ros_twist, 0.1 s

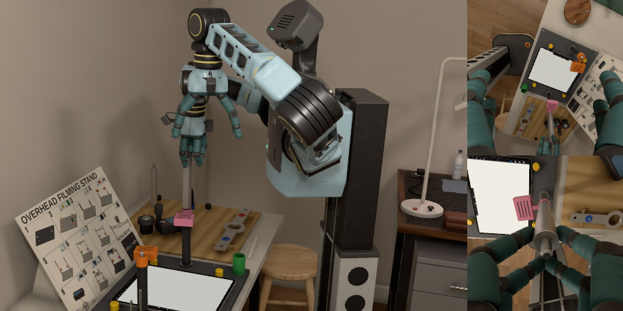R 323 -91 336, 0 -2 -100, -30 -95 2, 17, tips 18 -16 130, 19 17 131, -19 5 126, -19 -5 126. L 312 236 512, 0 0 -100, 100 0 0, 112, tips 19 66 131, 19 -66 131, -19 -66 131, -19 66 131. Base. Camera 400 1413 820, -12 -95 -29, -99 11 4

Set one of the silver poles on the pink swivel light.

right_twist: {linear: {x: 0.027, y: 0.022, z: 0.001}, angular: {x: 0.01, y: 0.00, z: -2.08}}
right_gripper: {position: 0.002}
right_thumb: {thumb_x: 0.000, thumb_y: 0.000, thumb_z: 0.000}
right_index: {index_x: 0.000, index_y: 0.000, index_z: 0.000}
right_middle: {middle_x: 0.000, middle_y: 0.000, middle_z: 0.000}
right_ring: {ring_x: 0.000, ring_y: 0.000, ring_z: 0.000}
left_twist: {linear: {x: 0.000, y: 0.000, z: 0.000}, angular: {x: 0.00, y: 0.00, z: 0.00}}
left_gripper: {position: 0.112}
left_thumb: {thumb_x: 0.000, thumb_y: 0.000, thumb_z: 0.000}
left_index: {index_x: 0.000, index_y: 0.000, index_z: 0.000}
left_middle: {middle_x: 0.000, middle_y: 0.000, middle_z: 0.000}
left_ring: {ring_x: 0.000, ring_y: 0.000, ring_z: 0.000}
cmd_vel: {linear: {x: 0.000, y: 0.000}, angular: {z: 0.00}}
